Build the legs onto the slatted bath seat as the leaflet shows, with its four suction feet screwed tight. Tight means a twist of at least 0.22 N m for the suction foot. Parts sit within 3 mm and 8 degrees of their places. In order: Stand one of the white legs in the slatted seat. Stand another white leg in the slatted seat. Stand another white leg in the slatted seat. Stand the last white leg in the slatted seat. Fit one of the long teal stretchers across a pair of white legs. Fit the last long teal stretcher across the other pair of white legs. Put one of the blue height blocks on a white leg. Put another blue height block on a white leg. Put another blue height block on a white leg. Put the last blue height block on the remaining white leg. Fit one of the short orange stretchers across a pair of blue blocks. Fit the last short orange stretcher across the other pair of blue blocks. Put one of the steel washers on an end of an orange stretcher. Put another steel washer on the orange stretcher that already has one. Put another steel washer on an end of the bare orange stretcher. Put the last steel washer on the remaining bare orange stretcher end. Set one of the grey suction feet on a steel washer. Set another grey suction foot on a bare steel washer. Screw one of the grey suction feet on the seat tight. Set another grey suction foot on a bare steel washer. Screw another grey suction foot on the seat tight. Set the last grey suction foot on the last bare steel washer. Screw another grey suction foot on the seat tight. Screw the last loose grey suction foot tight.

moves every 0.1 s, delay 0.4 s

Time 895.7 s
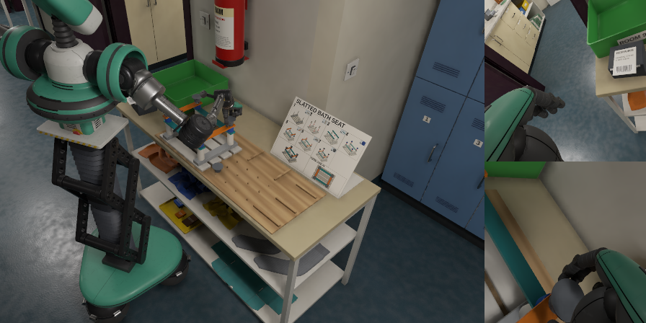C541 R489763629501600499520501598047t515516624i524578625m506578625r490540566l479539559e466698525 L293724673499600499466499406096t515512623i521394624m504394625r487393622l472396602e238630597

R499499500500444502500
R499499501500443501500
R499499501500443500500
R499499501500444500500
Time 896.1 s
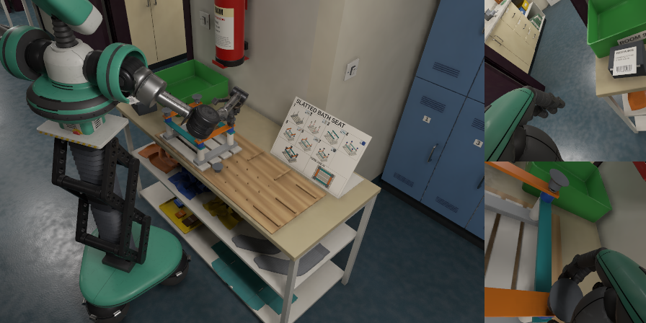C541 R489762629501600500456501590047t515516624i524577625m506578625r490540566l479539559e468699537 L293724673499600499466499406096t515512623i521394624m504394625r487393622l472396602e238630597

R499498500499459501500
hold
R500498499499495500500
hold
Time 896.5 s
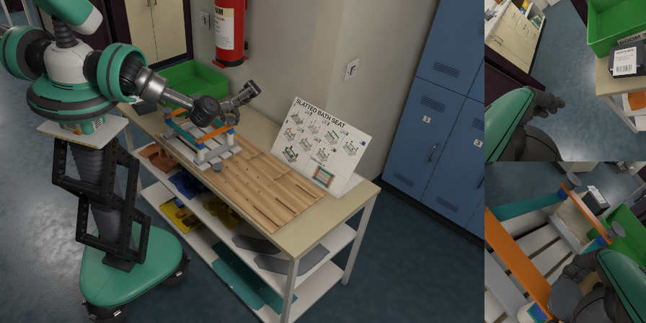C541 R490763629501600501409500540047t515516624i524577625m506578625r490540566l479539559e468700555 L293724673499600500466499406096t515512623i521394624m504394625r487393622l472396602e238630597

R500500499
Rt500501500i500499500m500499500
R500500500t500507500i500494500m500494500
Rt500512500i500488500m500488500
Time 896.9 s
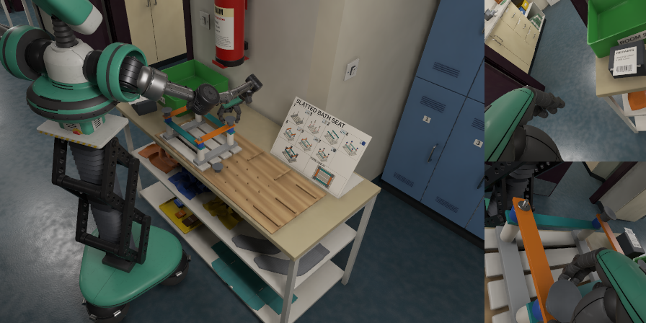C541 R489762629500600501400500505047t515516624i524577625m506578625r490540566l479539559e467697567 L293724673499600499466499406096t515512623i521394624m504394625r487393622l472396602e238630597

Rt500511500i500489500m500489500
Rt500502500i500502500m500502500
Rt501508498i499501499m500503499r500500498l500501498
Rt502516496i499497498m500499498r500500497l501500497
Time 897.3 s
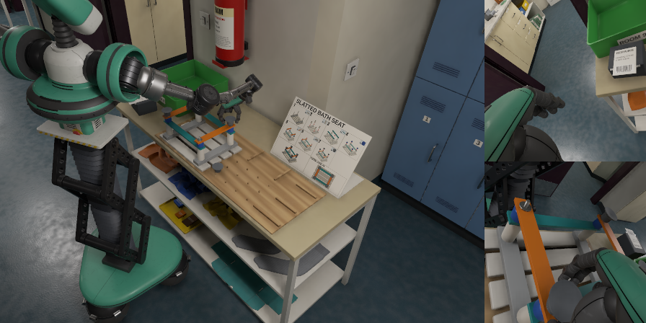C541 R489762629500600501400500505043t515517624i524576625m506576625r490540566l479539559e467697567 L293724673499600499466499406096t515512623i521394624m504394625r487393622l472396602e238630597

Rt502518495i499494498l501500497
R498499500500501500500t502520495i499491498m500492498r500500497l501501498
R497499500500516500500i499492499r500500497l500500498e505501481
R498499501500537499500l500500498
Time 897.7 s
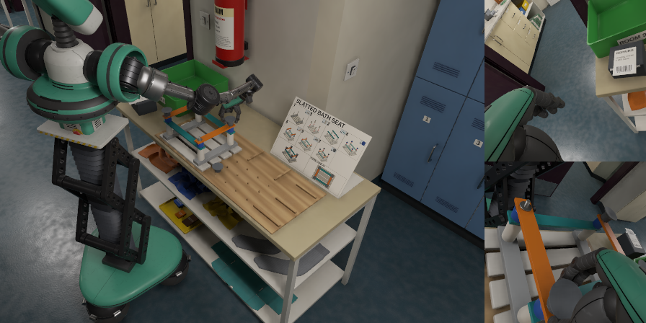C541 R490762629500600501400500505035t515521625i524571625m506571625r490540565l479539559e467697567 L294724673499600499466499406096t515512623i521394624m504394625r487393622l472396602e238630597

R498499500500551499500r500500497l500500498
R499499500500556499500l500501498
R499499501500557500500r499501497l500501498
R500499501501557500500
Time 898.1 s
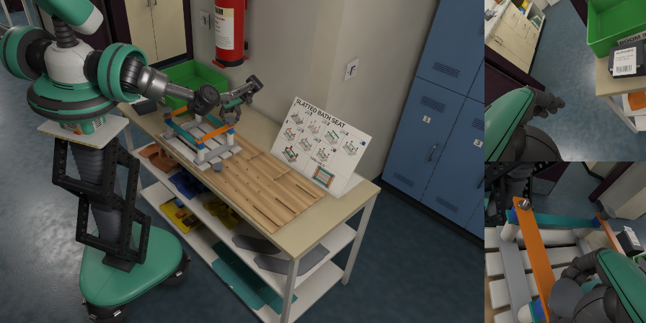C541 R490763629500600501402500519028t515525623i523568624m507567624r491540561l479540555e468698560 L294724673499600499466499406096t515512623i521394624m504394625r487393622l472396602e238630597

R500499501501554499500
R499499501500549499500t501517496r500501499l500501499
R498499502500546500500e493502477
R499500502501546500500e477531484
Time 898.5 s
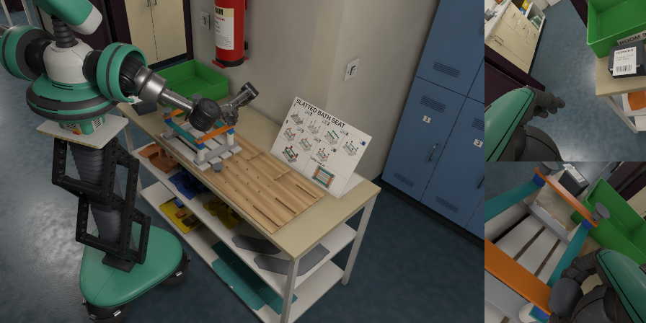C541 R489762629500600500443500582028t515525624i523568625m507567624r490541558l479540553e469697536 L293724673499600500466499406096t515512623i521394624m504394625r487393622l472396602e238630597

R500500502500547500500r500501499e468544492
R501499501499551500500
R501499501499555500500
R502499501499557499500
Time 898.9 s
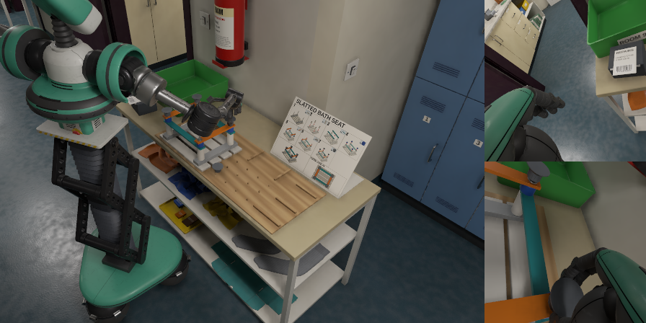C541 R489762629500600500500500600028t515525624i523568625m507567624r490541557l478541552e469694526 L293724673499600499466499406096t515512623i521394624m504394625r487393622l472396602e238630597

R502499501499557499500
R502499500499557500500
R502499500499558500500
R502499500498558500500
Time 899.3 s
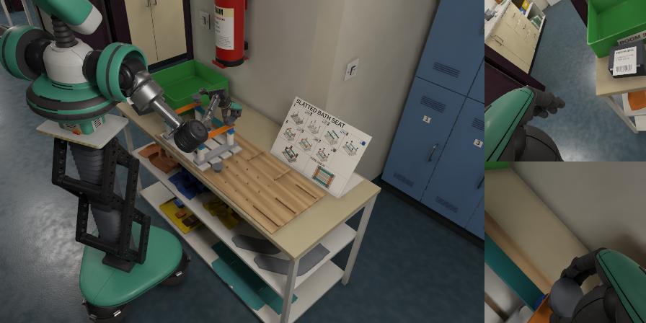C541 R489762629500600501565500576028t514525624i524569625m507567624r490542556l478541551e456711526 L293724673499600499466499406096t515512623i521394624m504394625r487393622l472396602e238630597

R502499499498556501500t501515497i499494499m499496499r500501499
R501499499498539501500t500507499i500498500m500499500e490500543
R500499499499518501500t500501500i500501500m500501500r500499500
R500499498t501500500i500501500m501502500r500499500
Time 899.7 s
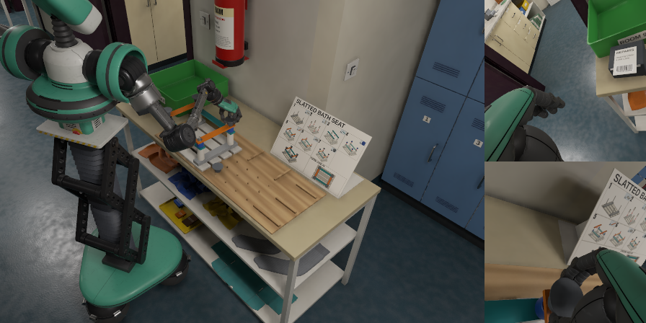C541 R489762629501600502600499497028t515524624i524568625m507567624r490542556l478541551e441725549 L293724673499600499466499406096t515512623i521394624m504394625r487393622l472396602e238630597

R500499498499501501500t501500500i500502500m500502500
Rt500500499i500503500m500503500
Rt500498499i500505500m500505500r500500501
Rt499497500i500506501m500507501r500500503l500499504
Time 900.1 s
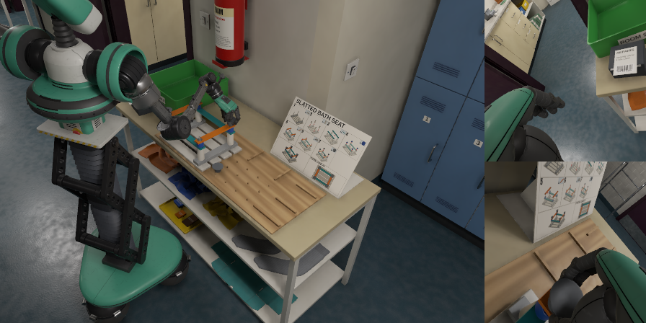C541 R490762629501600501589500454031t515522624i524569625m507567624r490542556l478541551e438725560 L293724673499600499466499406096t515512623i521394624m504394625r487393622l472396602e238630597

Rt499496500i500505500m500507501r500499504l500499503
Ri500503500r500499507l500498506
R499500500500498501500t500499500
R500500500500482500500r500499504l501499504
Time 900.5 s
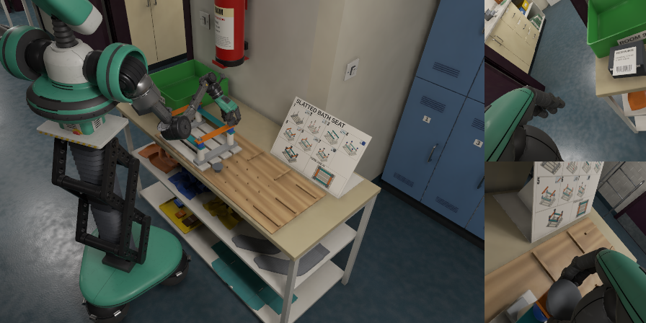C541 R490762629501600501588499453038t516519624i524572625m507570624r490542556l478541551e438725560 L293724673499600499466499406096t515512623i521394624m504394625r487393622l472396602e238630597

R501500500500461500500r500500502
R500500499500448500500r500500502e520494445
R499500499500444500500l500500501
R499500499500443501500
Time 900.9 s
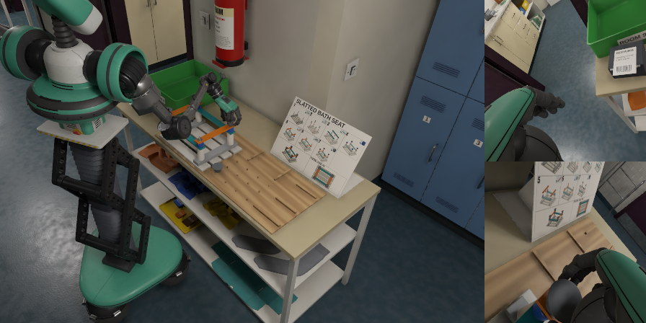C541 R490762629500600501590500456047t515515624i524577625m507577625r490541564l478539558e439725558 L293724673499600499466499406096t515512623i521394624m504394625r487393622l472396602e238630597

R499500500500443501500
R500499501501443501500e533464461
R500499501501443501500
R500499500501446501500
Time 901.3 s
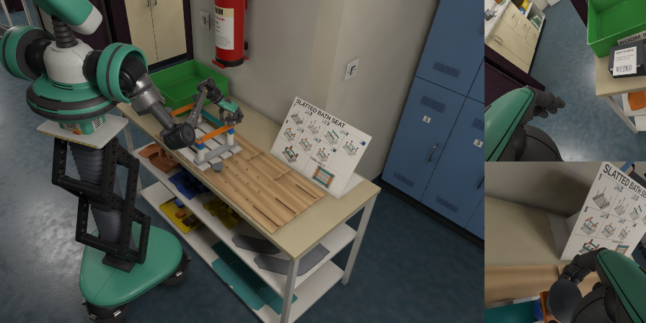C541 R490762629501600500599499516047t515515624i524577625m507577625r490540566l479539559e445723542 L293724673499600499466499406096t515512623i521394624m504394625r487393622l472396602e238630597

R500499499501450501500
R501499499501453501500
R502498500501454501500
R502499500501453501500
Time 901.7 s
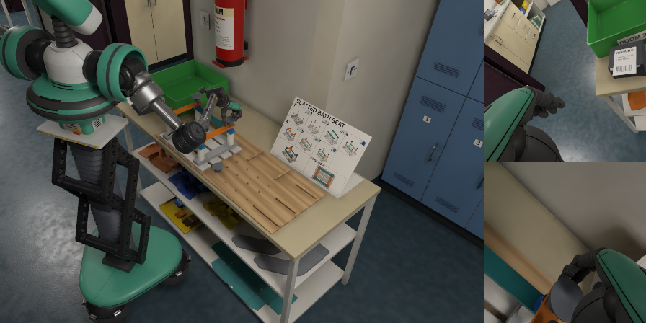C541 R489762629501600499549501587047t515515624i524577625m507577625r490540566l479539560e461705525 L293724673499600499466499406096t515512623i521394624m504394625r487393622l472396602e238630597

R501499501501449501500
R499499501501445502500
R499499501500444502500
R499499501500443501500
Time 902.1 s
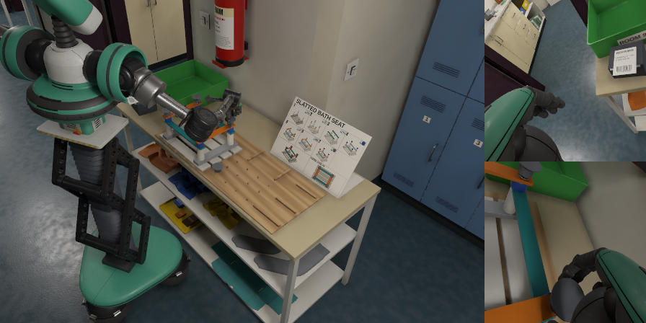C541 R489763629501600499493501600047t515515624i524577625m507577625r490540566l479539560e467697527 L293724673499600499466499406096t515512623i521394624m504394625r487393622l472396602e238630597

R499499501500443500500
R499498500500447500500
R500497500499465501500
hold
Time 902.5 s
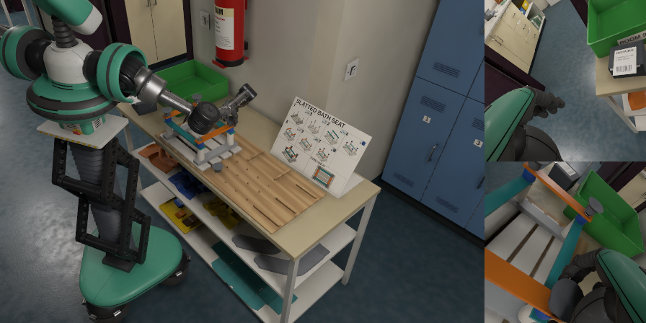C541 R490763629501600501421500561047t515515624i524577625m507577625r490540566l479539560e468700550 L293724673499600500466499406096t515512623i521394624m504394625r487393622l472396602e238630597

R500499499
hold
Rt500503500i500498500m500498500
Rt500508500i500492500m500492500
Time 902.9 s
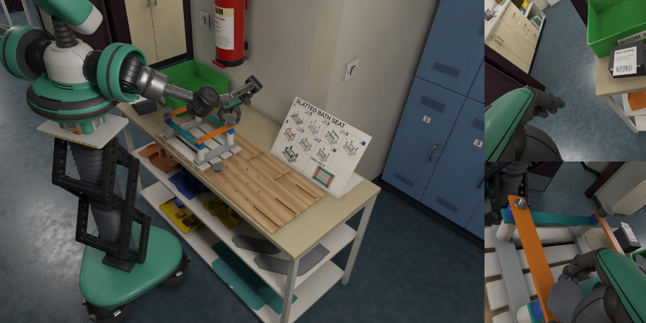C541 R490762629499600502400499506047t515515624i524577625m507577625r490540566l479539560e466697567 L293724673499600499466499406096t515512623i521394624m504394625r487393622l472396602e238630597

Rt500512500i500489500m500489500
Rt500508500i500493500m500493500
Rt500503500i500502500m500502500r500500499l500500499
Rt501510498i499500499m499501499r500500497l501500498
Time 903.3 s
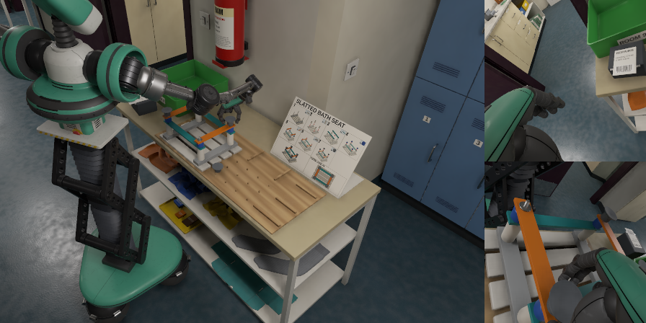C541 R489762629500600501400499505045t515517624i524576625m507576625r490540566l479539560e466697567 L293724673499600500466499406096t515512623i521394624m504394625r487393622l472396602e238630597

Rt501517496i499495499m499497498l501500497
Rt501517496i499494499r500500497
R498499501500503500500t502519495i499491498m500493498r500500497l501500497
R498500501500522499500i499491498e506503474
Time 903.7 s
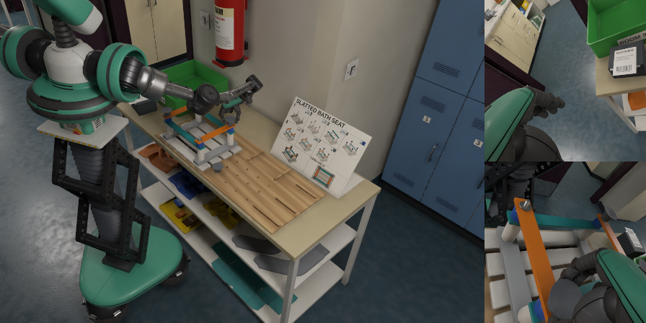C541 R490762629500600501400500505033t515521625i524570625m507569625r490540566l479539560e466697567 L294724673499600499466499406096t515512623i521394624m504394625r487393622l472396602e238630597

R498500501500542499500r500500497l500500498
R498499500500554499500l500500498
R499499500501557500500r499500497l500500498
R499499501501557500500l500501498
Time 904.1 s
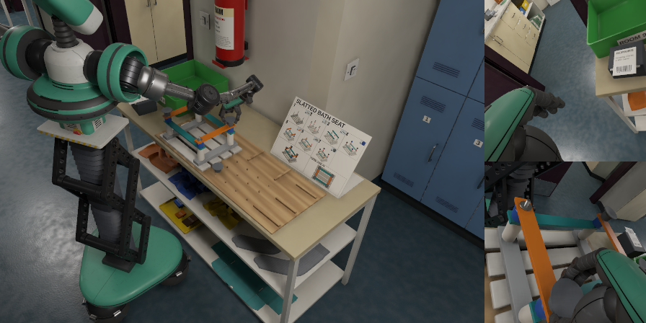C541 R490763629499600500400499509028t515525624i523568625m506567624r491540561l479539556e467698564 L294724673499600499466499406096t515512623i521394624m504394625r487393622l472396602e238630597

R500499501500556499500
R500499501500552499500t501517496r500501499l500501499
R499499502501548499500e500489471
R499500502501545500500e490508479
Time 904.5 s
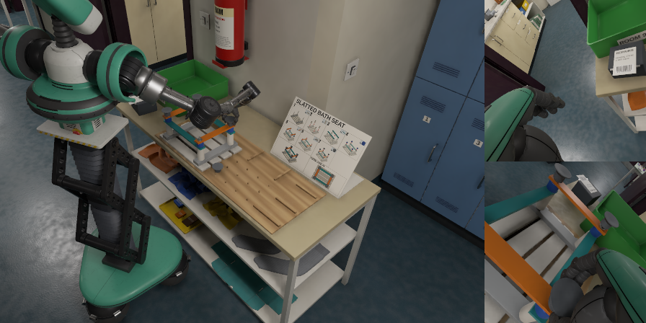C541 R490763628500600500426500567027t515525623i523568624m506567623r490540559l479539554e469699545 L293724673499600500466499406096t515512623i521394624m504394625r487393622l472396602e238630597

R500500502500545500500r500501499l500501499e482523487
R500500501499546500500
R501499501499551500500
R502499501500555500500r500501499
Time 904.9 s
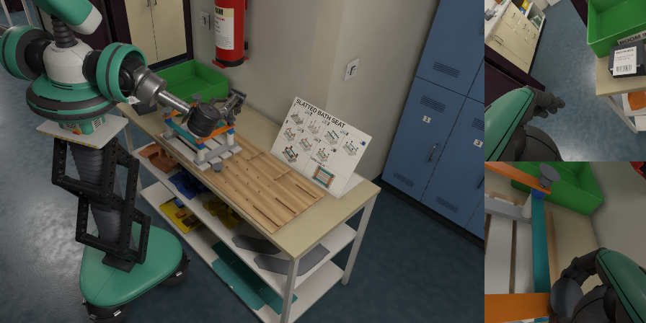C541 R489763629501600500490500599028t515525624i524568625m506567624r490541557l478540552e469694528 L293724673499600499466499406096t515512623i521394624m504394625r487393622l472396602e238630597

R502499501499557499500
R502499500499557499500
R502499500499558500500
R502499500499558500500
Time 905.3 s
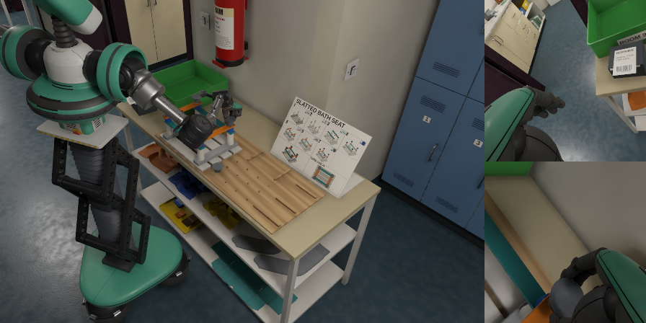C541 R489763629500600501552500585028t515525624i524568625m506567624r490542556l478541551e461705525 L293724673499600500466499406096t515512623i521394624m504394625r487393622l472396602e238630597

R502499499498558501500
R502499499498554501500t501514497i499494499m500496499
R501499499498535501500t500505499i500498500m500499500
Rt500501500i500501500m500501500
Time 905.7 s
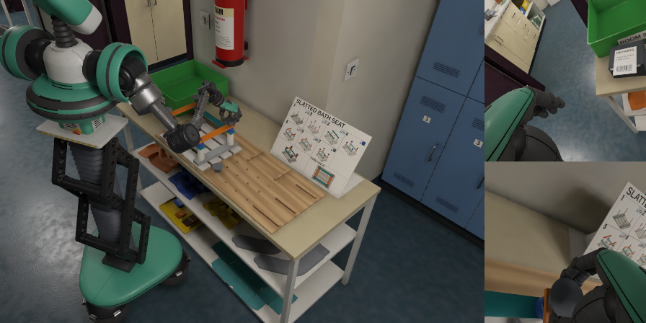C541 R489762629500600502599499512028t516525624i524568625m506567624r490542556l478541551e445723544 L293724673499600499466499406096t515512623i521394624m504394625r487393622l472396602e238630597

R500499498499503501500t500499500i500502500m500502500
R500499498i500503500m500503500
Rt500500499i500503500m500503500
Rt500497499i500506500m500507500r500499502l500499501
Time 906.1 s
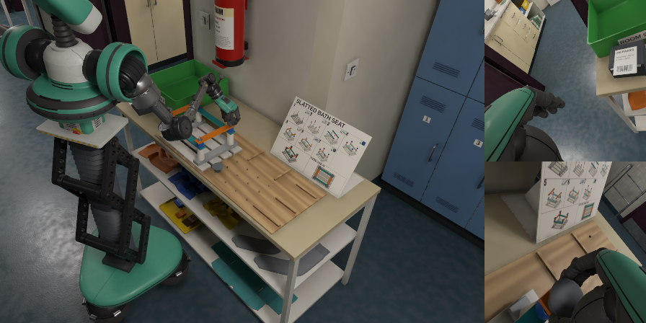C541 R490763629501600501589500455029t515523624i524568625m506566624r490542556l478541551e439724559 L293724673499600499466499406096t515512623i521394624m504394625r487393622l472396602e238630597

Rt499496500i500506500m500507501r500497503l501498503
Rm500506501r500499505l501498505
Rr500499504
R499500500500496500500m500502501
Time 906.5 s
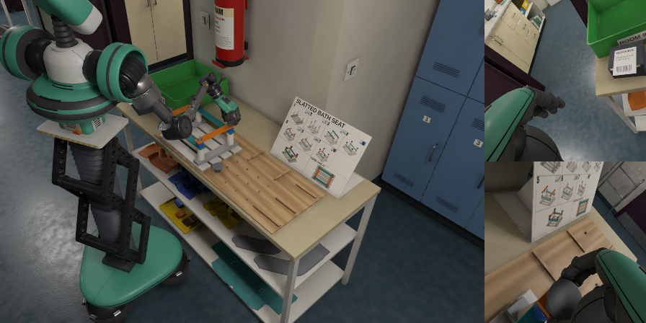C541 R490762629501600501588500453036t516519624i524571625m506569624r490542556l478541551e439724560 L293724673499600499466499406096t515512623i521394624m504394625r487393622l472396602e238630597

R500500500500479500500t500501500r500500502l500500502e510499477
R500500500500460500500r500500502
R500500499500448500500r500500502l500500502
R499500499500445500500i500501501r500500502
